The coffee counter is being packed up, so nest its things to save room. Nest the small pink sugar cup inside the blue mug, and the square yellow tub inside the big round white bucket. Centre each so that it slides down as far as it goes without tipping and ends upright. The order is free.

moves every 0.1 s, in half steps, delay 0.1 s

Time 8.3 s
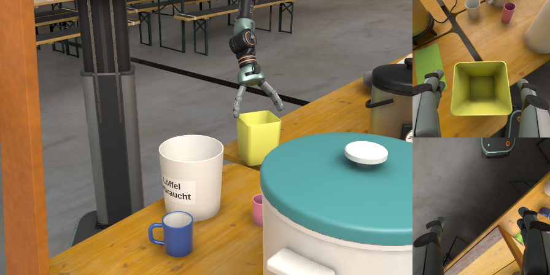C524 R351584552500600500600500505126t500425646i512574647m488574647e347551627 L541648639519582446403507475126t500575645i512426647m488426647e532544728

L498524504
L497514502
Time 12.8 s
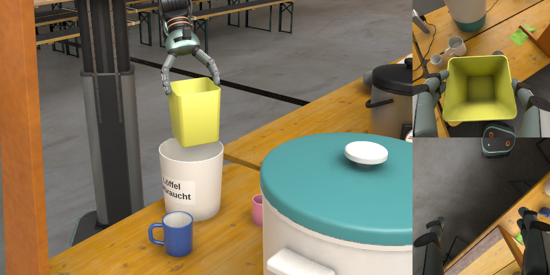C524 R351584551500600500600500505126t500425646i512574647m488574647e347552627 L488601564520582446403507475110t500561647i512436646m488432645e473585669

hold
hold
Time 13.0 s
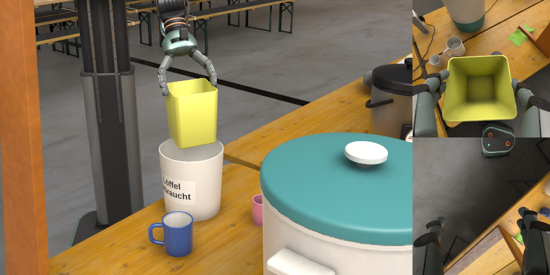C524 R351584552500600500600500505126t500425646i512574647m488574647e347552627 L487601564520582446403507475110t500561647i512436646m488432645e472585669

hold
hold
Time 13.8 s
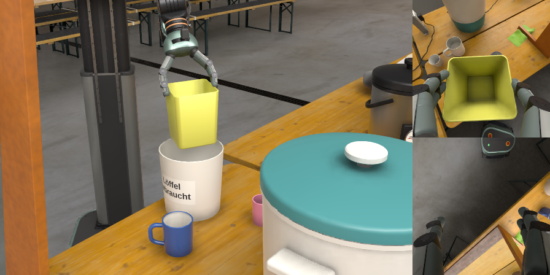C524 R351584552500600500600500505126t500425646i512574647m488574647e347552627 L488601564520582446403507475110t500561647i512436646m488432645e472585669

L497508502
L492524503
L491544502498500501500
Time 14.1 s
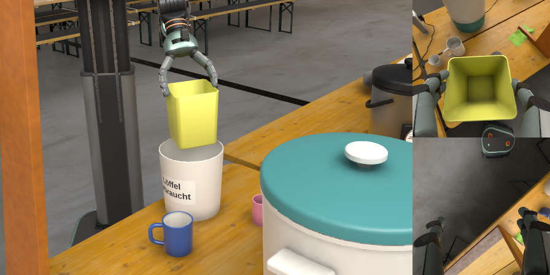C524 R351584552500600500600500505126t500425646i512574647m488574647e347552627 L487602564520582446403507475110t500561647i512436646m488432645e472585669

L494560502
L498568504497500500500
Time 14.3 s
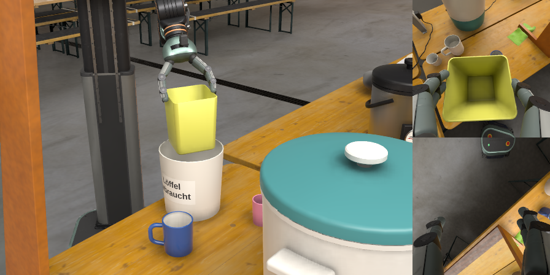C524 R351584552500600500600500505126t500425646i512574647m488574647e347552627 L486607563519581445403506475110t500561647i512436646m488432645e471586671

L500570503496500501500
L501570504
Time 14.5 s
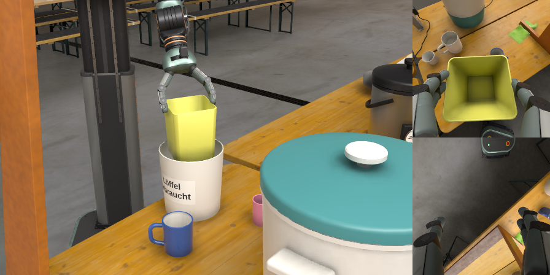C524 R351584552500600500600500505126t500425646i512574647m488574647e347552627 L486615563519581445403506475110t500561647i512436646m488432645e470588673

L500568503
L498572504
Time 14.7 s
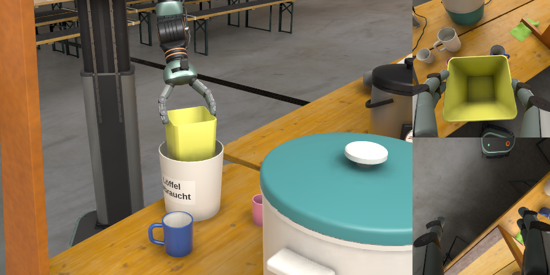C524 R351584552500600500600500505126t500425646i512574647m488574647e347552627 L486623563519581444403505475110t500561647i512436646m488432645e470588675

L498570504
L500570503
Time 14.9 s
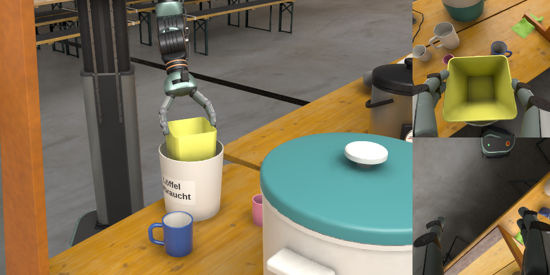C524 R351584552500600500600500505126t500425646i512574647m488574647e347552627 L486631564519581444403505475110t500561647i512436646m488432645e469589676

L500568503
L500560503
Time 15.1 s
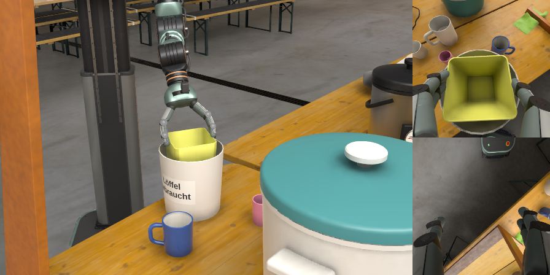C524 R351584552500600500600500505126t500425646i512574647m488574647e347552627 L486639564519581444403505475110t500561647i512436646m488432645e469589676

L500550503
L498532501
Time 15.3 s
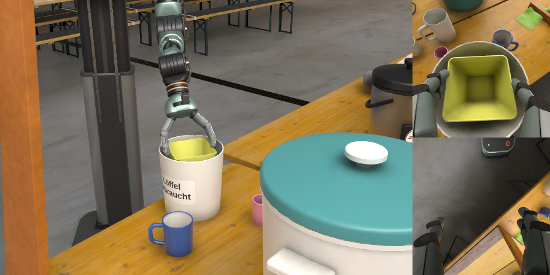C524 R351584552500600500600500505126t500425646i512574647m488574647e347552627 L486646564519581444403505475110t500561647i512436646m488432645e469589676

L500520503
L500510503
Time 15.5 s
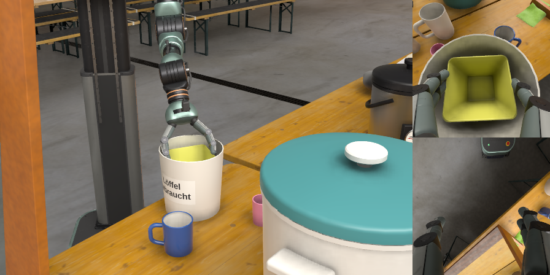C524 R351584552500600500600500505126t500425646i512574647m488574647e347552627 L486650564519581444403505475110t500561647i512436646m488432645e468589675

hold
hold
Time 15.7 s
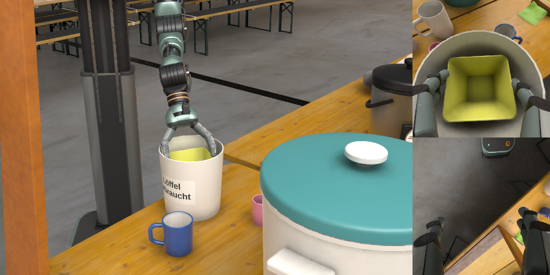C524 R351584552500600500600500505126t500425646i512574647m488574647e347552627 L486652564519581444403505475110t500561647i512436646m488432645e468588675

Lt500501499m500511502
L501500502m500504501
L502498503t500501500i500499500m500499500
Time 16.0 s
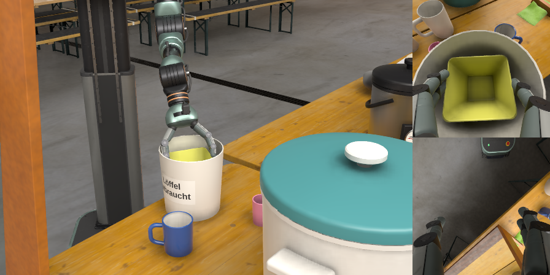C524 R351584552500600500600500505126t500425646i512574647m488574647e347552627 L486652564519581444403505475110t500561646i512436646m488432645e468588675

Lt500500501i500497500m500497500
L502498503t500501501i500496500m500496500
